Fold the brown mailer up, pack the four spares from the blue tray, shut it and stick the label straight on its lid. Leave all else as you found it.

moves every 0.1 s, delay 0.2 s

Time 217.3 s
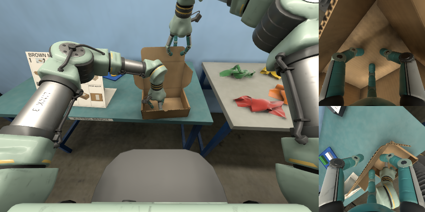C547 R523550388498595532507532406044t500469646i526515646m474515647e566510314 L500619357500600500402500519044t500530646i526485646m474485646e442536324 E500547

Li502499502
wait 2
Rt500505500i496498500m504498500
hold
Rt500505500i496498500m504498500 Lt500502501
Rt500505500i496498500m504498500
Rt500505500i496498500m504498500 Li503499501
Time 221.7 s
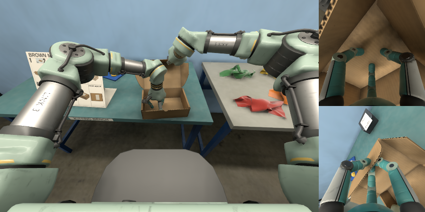C547 R522569400494558582504582443000t500489645i505502645m496502646e587531318 L500619357501600500402501519044t500531647i526485647m474485647e441536325 E500547

Re497508503
R500510501 Lt500502501
hold
hold
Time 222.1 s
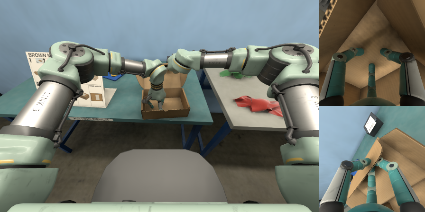C547 R522576402493547588503588453000t500489645i505502645m496502646e587535319 L499619357500600500402500519045t500531647i526485647m474485646e441536324 E500547

Li507496502
hold
L500499500500500500500
hold
Lt500502501
hold
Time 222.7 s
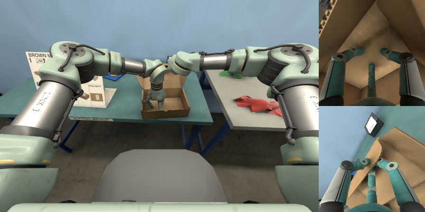C547 R522576402493547588503588453000t500489645i505502645m496502646e587535318 L499619357500600500402500519046t500531647i527485647m474484647e442536324 E500547

Lm498499501
Lt500499500i503497501m498500501
L500499499t500498499i502498501m499500500
Li501498501m500501500
hold
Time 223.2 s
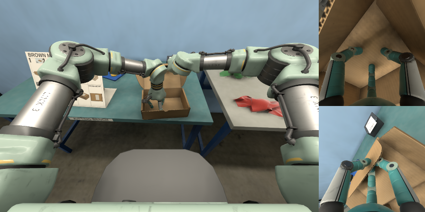C547 R522576402493547588503588453000t500489645i505502645m496502646e587535318 L500619357500600500402500519050t500531647i530483648m471483648e442536324 E500547

Li499499500m502501499
hold
Li498500499m502501499
Li498500499
Li497501499
R500501498t500522487i473485476m529484474 L499498499t500505500i503498500m496498500
R500499497497501499500t500512492i484491486m517491485 Lt500514500i512493500m488493500
R500494495495501499500t500493499i505504498m494504497 Lt500521500i520488499m482489500
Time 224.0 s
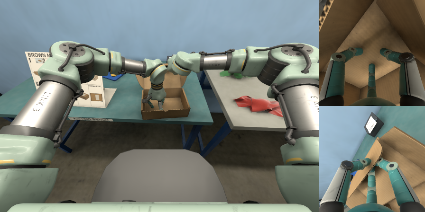C547 R522576402493547588503588453000t500489645i505502645m496502646e587535318 L500619357500600500402500519047t500531647i528483647m473484647e442536324 E500547

R501486493491500499500t500482502i519512502m480512501 Li519490499m485491500
R501478490487500499500t500480503i520512503m479512502 Li515492499
R501470487484500499500t500483502 Li510495499
R500465484482500499500t500490501
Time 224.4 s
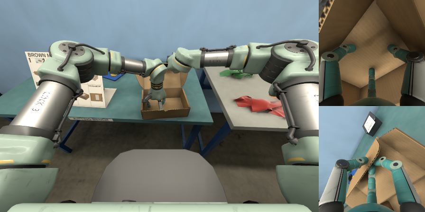C547 R522574400494553584504585447030t500473646i518511646m482510646e587531317 L500618357500600500402500519088t500551647i547473646m456474647e442536324 E500547

R500463483482500498500t500498500i503502500m497502500 Li497502500
R500462480484500499500t500503500 L500495498i494503501
R502457471488501500500t500505500 L499481497
R507453461491503503500 L499464497
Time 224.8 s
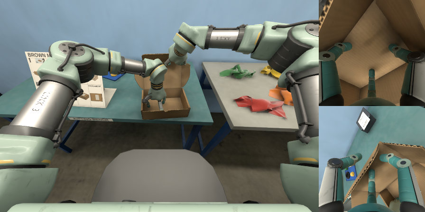C547 R523564395495568573505573432046t500466647i526515647m474515647e585521314 L500618357500600500402500519091t500552647i549472646m455474647e442535324 E500547

R515456451491509508500e518468477 L499447497
R523465445490516513500 L498437496
R531478444487522517500 L493433493500502500500
R534488446485526520500 L486436489500505500500
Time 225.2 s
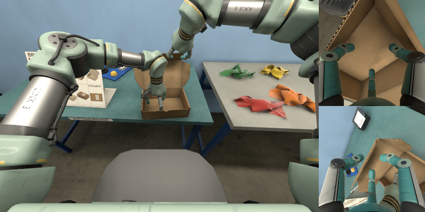C547 R526551382495575566495566425044t500470647i526515647m474515647e590511307 L499605356500600500402500519089t500552647i546473647m455474647e440527322 E500547

R536495448484529520500 L472448480500511500500
R536500449484531520500 L460462472499516500500
R535504449484532518500 L450475465499520501500
R534509450484533517500 L445483461500522500500
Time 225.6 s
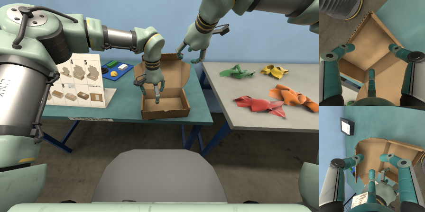C547 R537548366496583555460549423044t500470647i526515647m474515647e601509300 L492588352500600500404500528089t500552647i546473647m455474647e432516316 E500547

R533515451484533516500 L442488459500523500500
R532520452484534515500 L442489459500523500500
R531523452484534513500 L442490459499523501500
R531525452484534512500 L443490459499523501500
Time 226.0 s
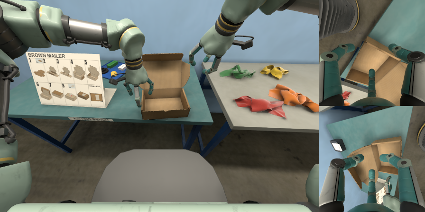C547 R548553350497591542427527437044t500470647i526515647m474515647e612512294 L475584340500600501413500550089t500552647i546473647m455474647e413511308 E500547

R531525452485535510500 L442491459499523501500
R531526452485535509500 L442491459500523500500
R531525452485536508500 L442491459500523500500
R531526452485536507500e526519478 L443490459499523500500e450505449
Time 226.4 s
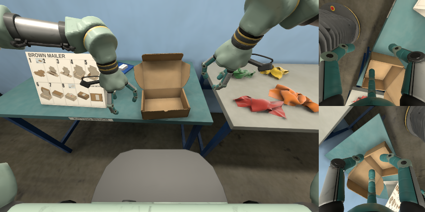C547 R558561335498596528406508466044t500470647i526515647m474515647e621518289 L457581328500600500428500570089t500552647i546473647m455474647e395510296 E500547

R531526452485536505500 L443490459499523500500e453507447
R531526452485536504500 L443490459499523501500
R531526453485537502500 L443491459500523501500
R529524456486534501500 L448492462500522501500
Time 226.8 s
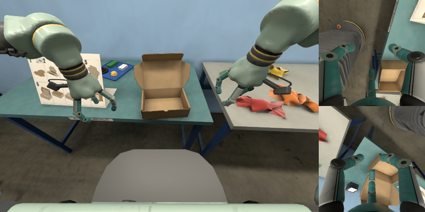C547 R568570320499599513400499503044t500470647i526515647m474515647e629524281 L439578316501600500448500585089t500552647i546473647m455474647e379513279 E500547

R521517468490525500500 L463494473500516500500
R512509481494514500500 L479496484
hold
L497499498499501501500
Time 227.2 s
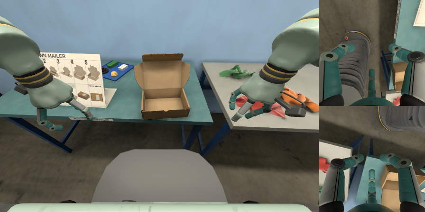C547 R575576309500600501406500533044t500470647i526515647m474515647e635530275 L426576307501600501465500594089t500552647i546473647m455474647e369519265 E500547

hold
L500499499
hold
hold
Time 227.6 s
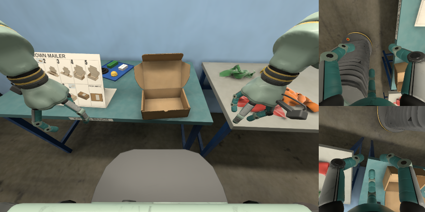C547 R575576309500600500406500535044t500470647i526515647m474515647e635530275 L425576306500600500466500594089t500552647i546473647m455474647e368519264 E500547

hold
R500498499
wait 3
L500498499
R500495499e499496501 L500495499e500499502
R500489499e499490501 L500488499e500492502
